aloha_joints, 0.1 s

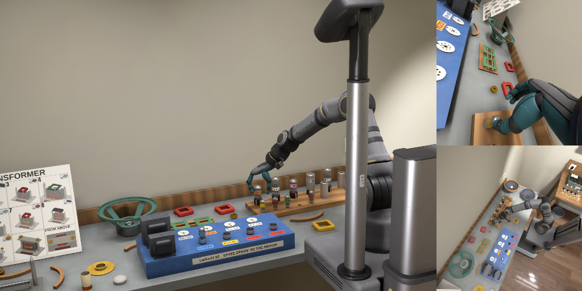R joints 9 25 28 105 22 23 -52, 508 190 110, 0 0 -100, 67 74 0, 44, tips 13 10 104, 18 67 105, 3 68 106. Torso joints 531. Base. Camera -1118 843 793, 92 -29 -28, -31 -95 -5
[0.157, 0.440, 0.489, 1.825, 0.382, 0.401, -0.907, 0.55, 0.013, 0.010, 0.104, 0.018, 0.067, 0.105, 0.003, 0.068, 0.106, 0.531, 0.000, 0.000, 0.000]

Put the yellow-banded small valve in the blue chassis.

[0.185, 0.485, 0.493, 1.820, 0.395, 0.380, -0.963, 0.55, 0.013, 0.010, 0.104, 0.018, 0.067, 0.105, 0.003, 0.068, 0.106, 0.531, 0.000, 0.000, 0.000]
